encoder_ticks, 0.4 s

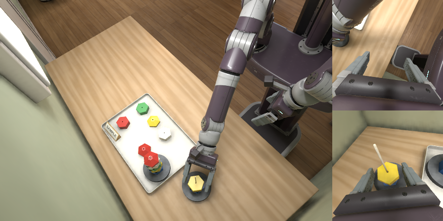R joints -20 26 72 33 143 6 35, 645 40 62, 73 33 -60, 41 -91 -1, 74. L joints -8 0 -1 136 38 40 79, 335 60 215, 13 -42 -90, -99 -16 -6, 94. Torso joints 681. Base. Camera 760 191 923, -24 -45 -86, -73 66 -14
1818,2347,2870,2420,3674,2111,2448,74,1952,2047,2037,3593,2476,2503,2942,94,681,0,0,2048

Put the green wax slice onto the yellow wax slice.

1850,2180,2941,2545,3644,2151,2455,74,1952,2047,2037,3593,2476,2503,2943,94,681,0,0,2048
